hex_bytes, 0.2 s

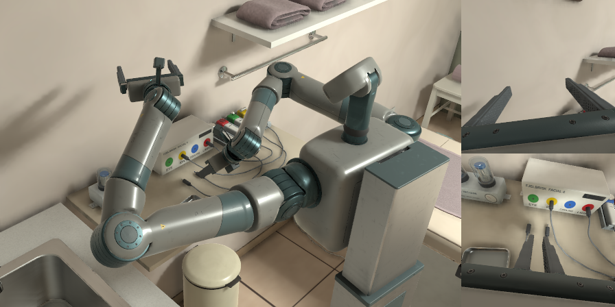R -48 1041 1389, -47 76 45, 69 0 73, 21. L -215 642 1326, -28 9 95, 96 -3 29, 128. Camera 2020, 2 57 82, 100 -3 0

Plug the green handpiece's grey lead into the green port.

8817FF90C801807824D66800801801800800800000
